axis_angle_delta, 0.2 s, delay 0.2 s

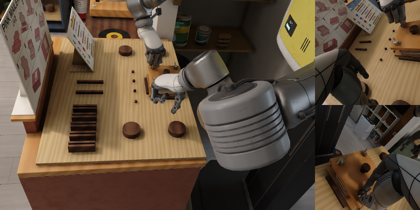R 502 -214 90, 0 0 -100, -51 86 0, 3, tips 16 36 134, 18 62 134, 7 48 67, -11 47 60. L 472 47 126, 0 0 -100, -83 55 0, 33, tips 13 -17 135, 16 -84 135, 7 -47 80, -11 -44 71. Base. Camera 580 687 735, -10 -72 -69, -99 3 11

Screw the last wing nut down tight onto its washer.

right position: 0.0 0.1 0.9; rotation: 0.01 0.01 1.00 11.0; gripper: 0.4; thumb: 0.0 -0.1 0.0; index: 0.0 0.1 0.1; middle: 0.0 0.0 0.0; ring: 0.0 -0.1 0.0
left position: 0.0 0.0 0.0; gripper: 3.2; thumb: 0.0 0.0 0.0; index: 0.0 0.0 0.0; middle: 0.0 0.0 0.0; ring: 0.0 0.0 -0.1
base: 0.0 0.0 0.0
